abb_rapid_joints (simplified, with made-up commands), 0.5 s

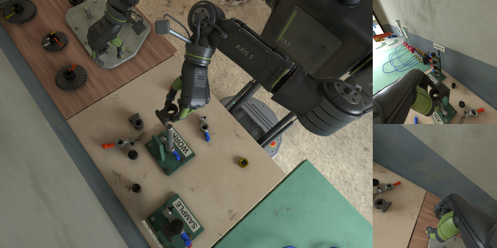R joints 123 59 -123 96 79 -59 50, 560 -354 184, -1 1 -100, 98 -18 -1, 27, tips 15 18 124, 15 76 125, 6 44 74, -10 40 66, -21 39 60. L joints 109 -6 -90 75 65 -111 152, 541 -64 270, 46 -18 -87, -36 -93 0, 16, tips 15 -26 124, 15 -67 125, 6 -45 62, -10 -43 56, -22 -42 51. Torso joints 405. Camera 688 134 796, -27 -26 -93, -78 62 6
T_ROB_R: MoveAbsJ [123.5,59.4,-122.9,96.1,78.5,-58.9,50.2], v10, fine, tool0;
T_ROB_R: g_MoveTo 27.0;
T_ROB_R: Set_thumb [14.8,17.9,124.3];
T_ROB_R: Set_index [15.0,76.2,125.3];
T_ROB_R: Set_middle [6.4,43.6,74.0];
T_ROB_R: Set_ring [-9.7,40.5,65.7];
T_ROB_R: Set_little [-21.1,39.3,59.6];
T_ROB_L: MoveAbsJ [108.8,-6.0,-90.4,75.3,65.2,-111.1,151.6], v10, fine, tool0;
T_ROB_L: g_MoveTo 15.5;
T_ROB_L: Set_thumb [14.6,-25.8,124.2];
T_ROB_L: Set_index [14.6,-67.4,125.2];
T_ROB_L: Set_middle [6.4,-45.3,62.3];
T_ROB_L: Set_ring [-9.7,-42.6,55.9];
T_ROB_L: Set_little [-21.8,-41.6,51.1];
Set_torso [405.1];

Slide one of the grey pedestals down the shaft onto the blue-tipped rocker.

T_ROB_R: MoveAbsJ [123.4,59.6,-123.0,96.2,78.4,-58.9,50.3], v10, fine, tool0;
T_ROB_R: Set_thumb [15.2,18.0,124.3];
T_ROB_R: Set_index [15.5,76.0,125.3];
T_ROB_R: Set_middle [6.4,43.4,73.9];
T_ROB_R: Set_ring [-9.7,40.6,65.1];
T_ROB_R: Set_little [-20.8,39.3,59.6];
T_ROB_L: MoveAbsJ [110.4,-5.1,-94.4,72.8,67.4,-108.9,152.3], v60, fine, tool0;
T_ROB_L: g_MoveTo 0.3;
T_ROB_L: Set_thumb [18.2,-57.2,112.3];
T_ROB_L: Set_index [20.7,-35.4,112.2];
T_ROB_L: Set_middle [6.4,-44.9,62.5];
T_ROB_L: Set_ring [-9.8,-42.8,55.6];
T_ROB_L: Set_little [-21.3,-41.1,51.4];
